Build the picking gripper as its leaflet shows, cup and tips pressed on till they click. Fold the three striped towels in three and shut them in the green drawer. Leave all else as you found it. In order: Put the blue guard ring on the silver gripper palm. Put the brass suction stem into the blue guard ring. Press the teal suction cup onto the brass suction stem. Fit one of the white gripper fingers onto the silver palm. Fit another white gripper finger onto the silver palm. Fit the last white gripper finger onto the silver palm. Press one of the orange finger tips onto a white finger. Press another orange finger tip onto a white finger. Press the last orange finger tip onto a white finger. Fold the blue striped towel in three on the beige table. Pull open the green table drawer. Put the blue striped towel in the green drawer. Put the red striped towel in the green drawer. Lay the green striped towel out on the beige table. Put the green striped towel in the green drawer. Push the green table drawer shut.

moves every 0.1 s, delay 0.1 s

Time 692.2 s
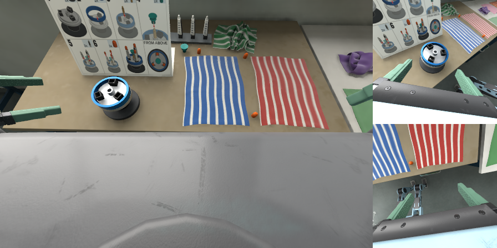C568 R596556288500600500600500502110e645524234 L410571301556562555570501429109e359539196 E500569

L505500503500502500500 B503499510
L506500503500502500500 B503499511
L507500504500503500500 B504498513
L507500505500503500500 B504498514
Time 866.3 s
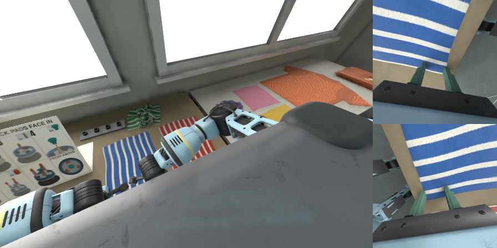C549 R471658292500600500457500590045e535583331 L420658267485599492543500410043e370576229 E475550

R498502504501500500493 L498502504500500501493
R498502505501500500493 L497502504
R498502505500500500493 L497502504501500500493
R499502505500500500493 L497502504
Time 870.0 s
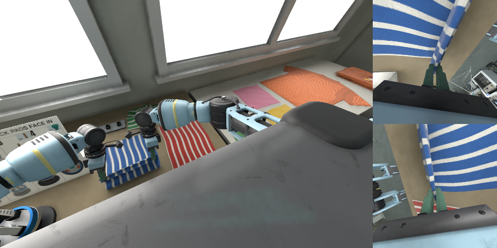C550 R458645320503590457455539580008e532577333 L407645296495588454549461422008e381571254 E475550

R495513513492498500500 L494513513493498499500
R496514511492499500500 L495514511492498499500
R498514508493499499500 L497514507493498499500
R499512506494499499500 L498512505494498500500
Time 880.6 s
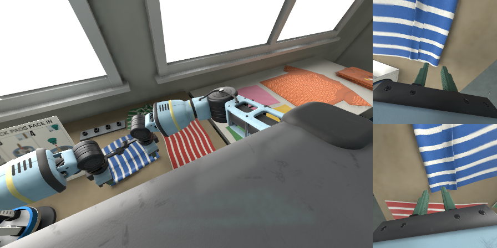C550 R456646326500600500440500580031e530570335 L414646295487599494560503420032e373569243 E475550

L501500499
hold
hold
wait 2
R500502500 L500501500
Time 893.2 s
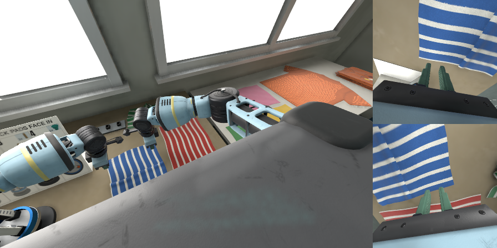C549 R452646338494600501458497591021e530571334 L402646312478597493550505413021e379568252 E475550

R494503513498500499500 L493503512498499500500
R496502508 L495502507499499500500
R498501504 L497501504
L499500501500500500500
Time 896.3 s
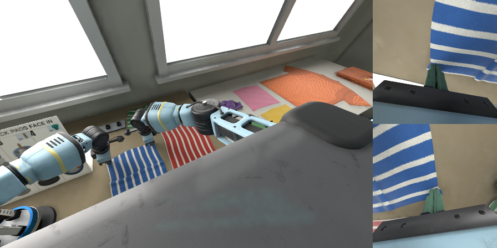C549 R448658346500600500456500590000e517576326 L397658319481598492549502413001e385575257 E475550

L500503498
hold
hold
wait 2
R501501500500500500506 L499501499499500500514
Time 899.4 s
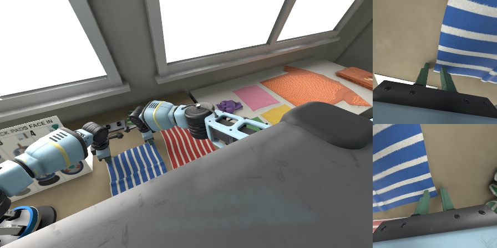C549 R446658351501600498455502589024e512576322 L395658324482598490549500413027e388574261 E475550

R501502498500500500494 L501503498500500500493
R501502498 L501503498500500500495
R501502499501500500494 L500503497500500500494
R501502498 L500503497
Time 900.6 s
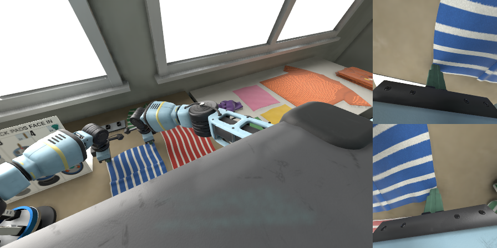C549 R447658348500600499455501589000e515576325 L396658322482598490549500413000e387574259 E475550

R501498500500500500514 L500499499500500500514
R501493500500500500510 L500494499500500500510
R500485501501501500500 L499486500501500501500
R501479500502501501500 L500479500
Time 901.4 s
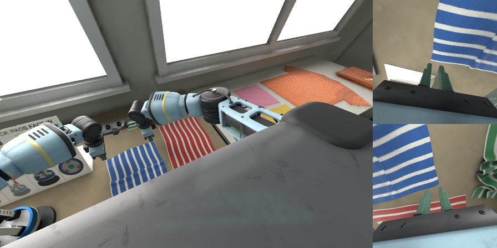C550 R450643348497600506456494590021e523569332 L397643321483598493547502412017e382568256 E475550

R513464499507501503500 L505464497500501497500e491483494
R512464498507501503506 L504464497500502497504
R513463499507500503500 L504463497500502497500
R512464499506500503505 L505464497501501497504
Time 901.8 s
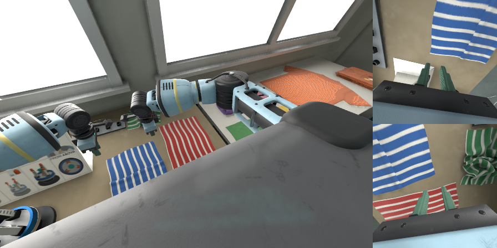C550 R455627348492598517457481588032e534559339 L399627320487599494545501411025e377560254 E475550

R512465499506500503500 L505465498501501498500
R511467499506500503504 L504467498500501498500
R509472499505501502500 L503472498500501498500
R507478499504501502500e510485503 L503478498500501498503
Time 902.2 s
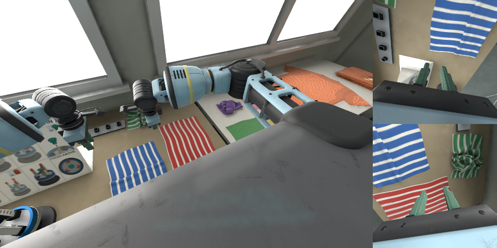C549 R461611348487595527459470586041e543551342 L401611319490599496544500410029e375554252 E475550

R505484500503500501500 L502485499500501498500
R504490500502500501500 L501490500
R502495500 L500495500
L500499500500500500500
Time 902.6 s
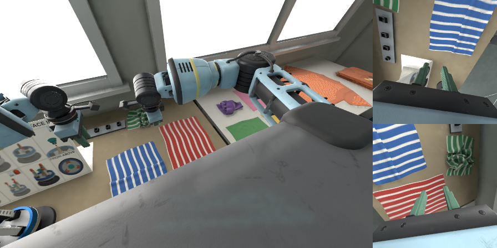C550 R463605347485594531460465585041e547546343 L402605318492600496543500410032e374551251 E475550

hold
hold
B498500500
B490500500
B479500500
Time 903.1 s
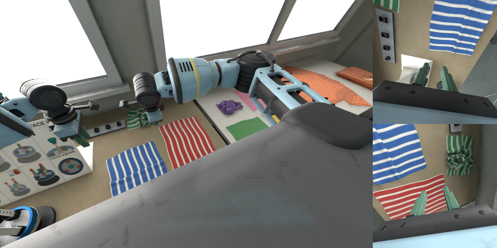C550 R463605347485594531460466585041e547546343 L402605318492600496543500410032e374550251 E475550

B469500500
B459500500
B451500500
L501500498 B445501500
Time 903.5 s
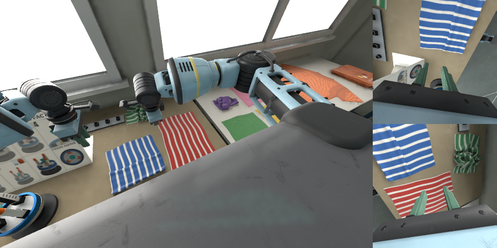C550 R463605347485594531460466585041e546546345 L402605318492600496543500410032e373550253 E475550

B439501500
B436501500
B434500500
B435500500
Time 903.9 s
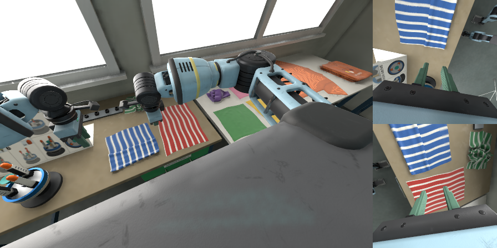C550 R463605347485594531460466585041e546546346 L402605318492600496543500410032e372551254 E475550

B438500500
B441501500
B446501500
B453500500
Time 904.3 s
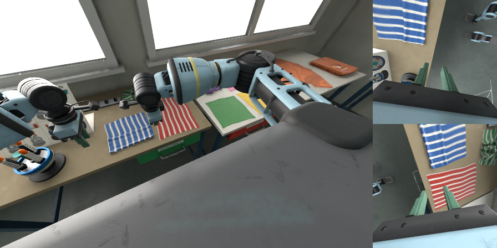C550 R463605347485594531460466585041e546546346 L402605318492600496543500410032e373551253 E475550

B462500500
B471500500
B481500500
B492500500
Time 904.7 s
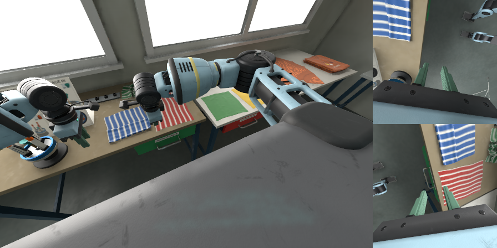C549 R463605347485594531460465585041e546546344 L402605318492600496543500410032e373551252 E475550

hold
hold
R500503501 L500503501 B499500500
R501508498499500500500e500515504 L501508499499500500500e498514502
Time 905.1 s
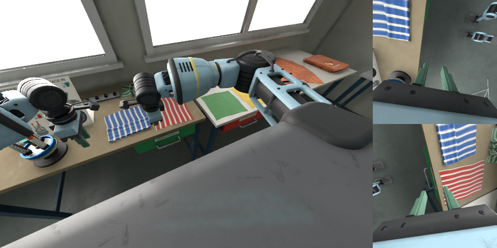C550 R463605347485594531460466585041e547546342 L402605318492600496543500410032e374551250 E475550

R501515497499500499500e499530508 L501515497499500499500e495528504
R500524500499500499500e498540512 L500523499499500499500e492537505
R499523502499500500500e498541512 L498523502e492538506
R500526500e498543510 L500526501500500500500e493540506
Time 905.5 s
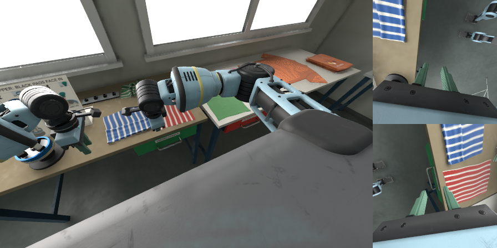C549 R466608340486595529460468586041e550551339 L405608311493600494543498410032e375555245 E475550

R500522499e497539509 L501522499e495537505
R500520500e497536507 L500520499e495534505
R500519501501500500500e497533507 L499519500e496531505
R500519500e497532506 L499519501e497530505
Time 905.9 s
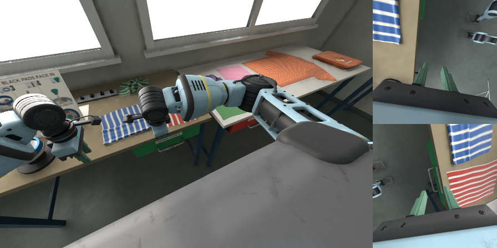C549 R470607332486595529460468586041e553558335 L409607303494600495543498410032e376561239 E475550

R500516500e497529505 L500516501e497528505
R499517500e497530504 L500517500e498528504
R499518500e497529503 L500518500e498527503
R500517500501500500500e497527503 L500517500500500501500e498525503
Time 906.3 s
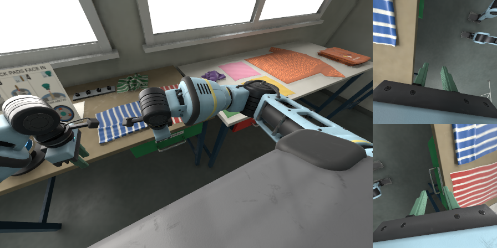C549 R472604327486595529460468586041e554561332 L411604298494600495543498410032e377563236 E475550

R500518500e498527503 L500518500501500501500e499526503
R500518500e498528502 L500518501e499527503
R500518500e497528502 L500518500e500526503
R500519501e498529501 L500518500e500527503
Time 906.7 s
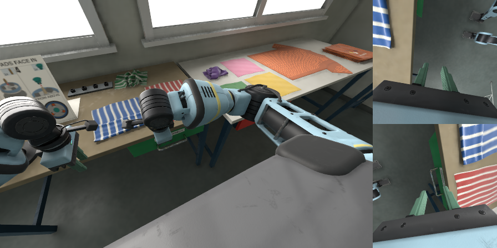C550 R474602323486594530460467585041e554563330 L413602295493600495543499410032e378565233 E475550

R499520500e498530500 L500520500e501528502
R499517500501500500500e497528500 L500517501e501526502
R500512500e497525501 L500512501501500500500e500522503
R500506500e498519500 L500506500e501516503
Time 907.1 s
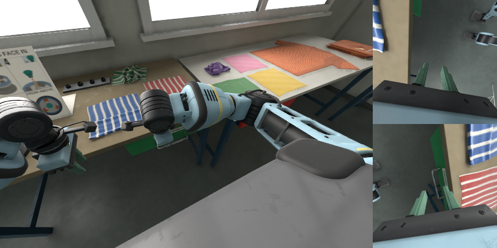C549 R475600321486594531460466585041e554567328 L414600292493600496543499410032e380567232 E475550

R500501501e499509499 Le501508502
hold
R500502500
hold
hold
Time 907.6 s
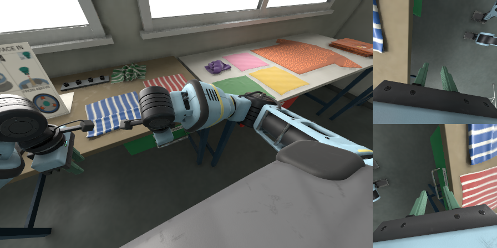C550 R476598321485594531460466585041e554569327 L415598292493600496543500410032e380569232 E475550

R502504500502500501500e505499501
R505508499505500503503e510498501
R508512500508500504500
R511517500510500504500
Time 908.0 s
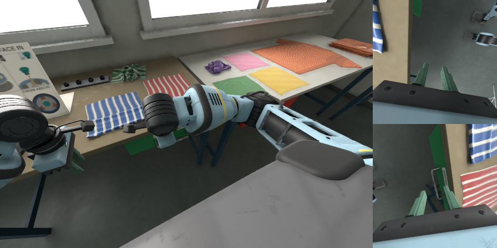C550 R477601321483592536461460583044e556569327 L415599292493600496543500410032e380569232 E475550

R513521500512500505500
R514521499513500506500
R514522500513500506500
R513522503514500506503
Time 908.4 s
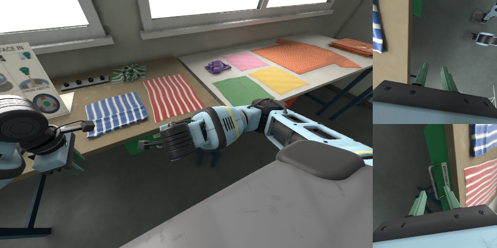C550 R483609321476582552465443574044e564574326 L415599292493600496543500410032e380569232 E475550

R511523506514500507500
R509524508514499507500
R507524511514499506500
R506524514514500506500e512510493
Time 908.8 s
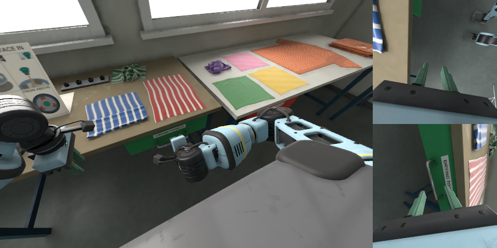C550 R487620324468566567472425560047e573580322 L415599292493600496543500410032e380569232 E475550

R505522515513500506500
R505520513511500505500
R504514509508500503500
R502509505506500502500
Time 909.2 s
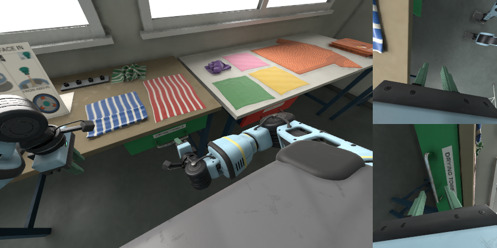C550 R489629329463551578479414546047e578584319 L415599292493600496543500410032e380569232 E475550

R501505502
hold
hold
hold
R499501502
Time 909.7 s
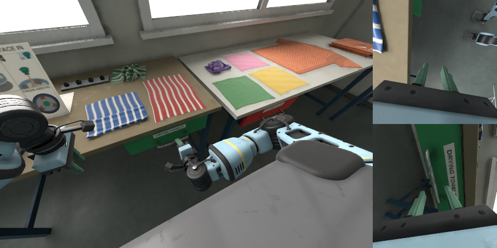C550 R490631330462547580480412542047e578586318 L415599292493600496543500410032e380569232 E475550

R498502504500500501496
R496504506
R495507507500500500494
R493508508
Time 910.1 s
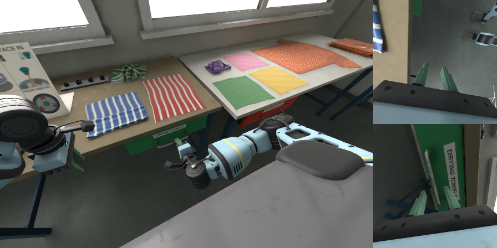C550 R488632332462547580481411542041e578586318 L415599292493600496543500410032e380569232 E475550

R493509509500500500497
R494509511
R494508511
R495506510e494497503
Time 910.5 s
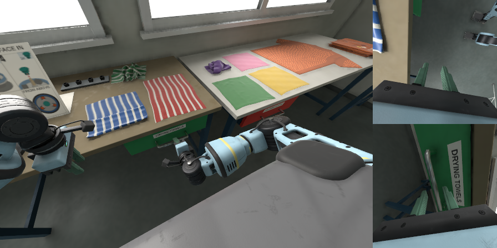C550 R485636337462546580481411542038e576587318 L415599292493600496543500410032e380569232 E475550

R496505510
R497504507
R498502505500500500497
R499501502500500500497
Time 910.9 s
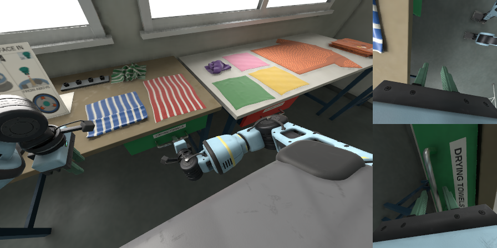C550 R484638340462547580481412542038e574586318 L415599292493600496543500410032e380569232 E475550

hold
hold
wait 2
R500500500500500500465
hold
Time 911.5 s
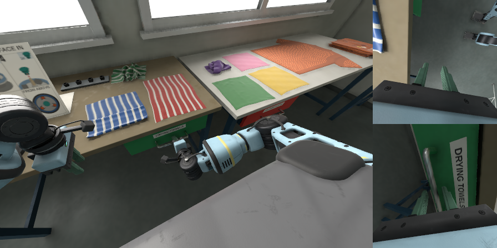C550 R483638341462547580481411542028e574586318 L415599292493600496543500410032e380569232 E475550

hold
hold
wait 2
R501503497
R502503496
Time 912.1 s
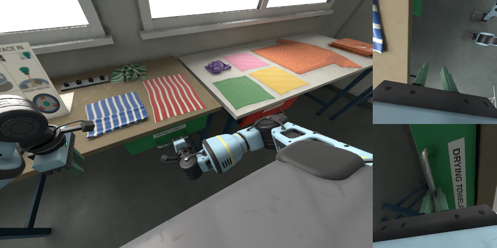C549 R483637341462546580481411542012e574586319 L415599292493600496543500410032e380569232 E475550

R503503493
R504503491
R505503489
R505503489
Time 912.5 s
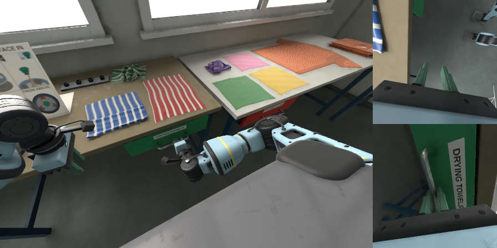C550 R484637339462546580481411542012e574587318 L415599292493600496543500410032e380569232 E475550

R505503489
R505503490
R504503492
R502503494
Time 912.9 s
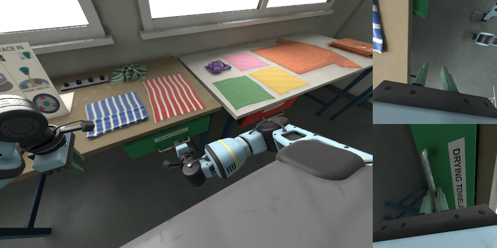C549 R486637335462546580481411542012e575588317 L415599292493600496543500410032e380569232 E475550

hold
R501503497
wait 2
R502503495
R503503493
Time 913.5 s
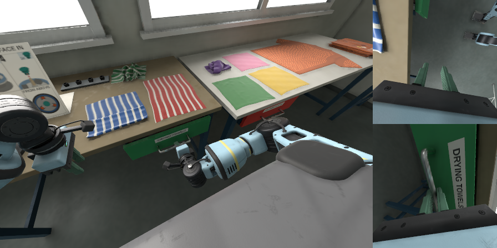C550 R486637335462546580481411542012e576588317 L415599292493600496543500410032e380569232 E475550

R504503490
R505503488
R507503485e502502498
R508503482
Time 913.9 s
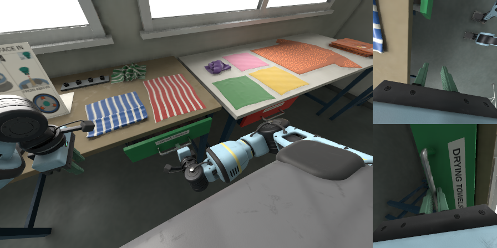C550 R488637331462546580481411542012e577589316 L415599292493600496543500410032e380569232 E475550

R509503479
R510503477
R510503477
R510503477
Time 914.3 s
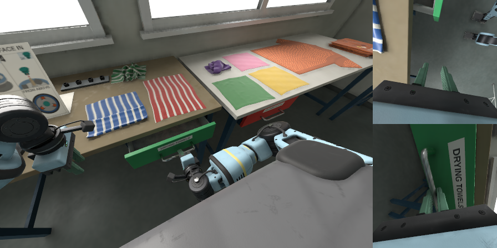C550 R492637323462546580481411542012e578591314 L415599292493600496543500410032e380569232 E475550

R510503477e501506495
R510503477
R509503477
R509503477
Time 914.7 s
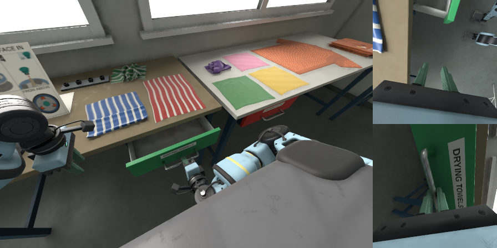C550 R496637314462546581481411541012e579593312 L415599292493600496543500410032e380569232 E475550

R510503476
R510503476e500507493
R509503477
R509503477
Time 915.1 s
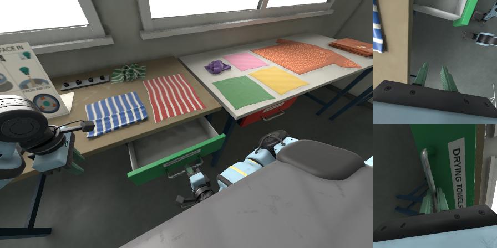C550 R501637305462545581481411541012e580597309 L415599292493600496543500410032e380569232 E475550

R509503478e505512487
R508503480e509513484
R506503483e509512484
R505503485e507509487
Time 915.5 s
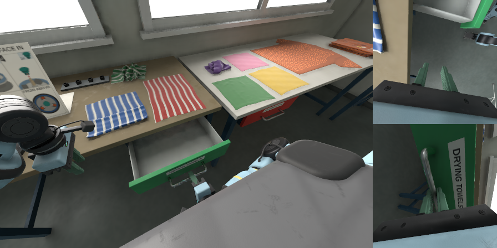C550 R504637297462545581481411541012e582601304 L415599292493600496543500410032e380569232 E475550

R503503489e506507489
R502503492e506506491
hold
R500503496
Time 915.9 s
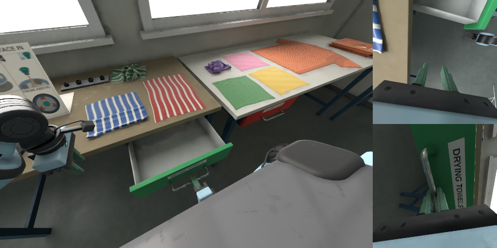C550 R506637294462545581481411541012e585604300 L415599292493600496543500410032e380569232 E475550

hold
hold
R500503495e503503495
R501503493498499499500e505504492
R502503491e506505490
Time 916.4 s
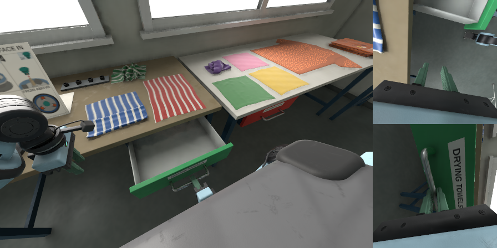C550 R506637294462545581481411541012e586605299 L415599292493600496543500410032e380569232 E475550

R503503490497499499500e506505490
R504503488e506505489
R504503488497500499500e506505489
R503503489e506505489
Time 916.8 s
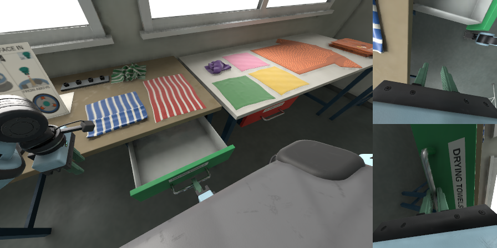C550 R507637291462546580481411542012e588607295 L415599292493600496543500410032e380569232 E475550

R503504489497499499500e506505489
R502504490497499499500e506505490
R502504492e506504490
Re504502494
